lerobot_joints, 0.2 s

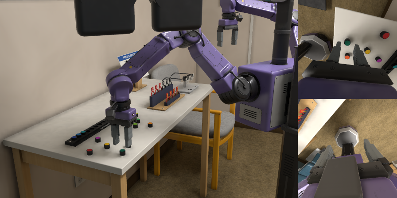R joints 149 24 70 83 95 130 -170, 416 -80 1094, 0 0 -100, 0 -100 0, 94. L joints 154 26 -84 93 47 -73 -138, 152 704 848, 1 0 -100, 86 50 0, 38. Torso joints 557. Base. Camera -726 1169 1309, 80 -53 -30, -56 -83 -2
{"right_j1.pos": 148.5, "right_j2.pos": 23.6, "right_j3.pos": 70.0, "right_j4.pos": 83.5, "right_j5.pos": 94.6, "right_j6.pos": 129.8, "right_j7.pos": -170.5, "right_grip.pos": 100, "left_j1.pos": 154.2, "left_j2.pos": 26.1, "left_j3.pos": -84.3, "left_j4.pos": 93.0, "left_j5.pos": 47.2, "left_j6.pos": -72.6, "left_j7.pos": -137.7, "left_grip.pos": 41, "t1.pos": 557.3, "forward.pos": 0.0, "left.pos": 0.0, "turn_left.pos": 0.0}

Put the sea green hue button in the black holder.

{"right_j1.pos": 148.5, "right_j2.pos": 23.6, "right_j3.pos": 69.9, "right_j4.pos": 83.4, "right_j5.pos": 94.6, "right_j6.pos": 129.7, "right_j7.pos": -170.5, "right_grip.pos": 100, "left_j1.pos": 154.2, "left_j2.pos": 25.8, "left_j3.pos": -84.7, "left_j4.pos": 93.8, "left_j5.pos": 46.9, "left_j6.pos": -71.9, "left_j7.pos": -138.4, "left_grip.pos": 41, "t1.pos": 557.3, "forward.pos": 0.0, "left.pos": 0.0, "turn_left.pos": 0.0}
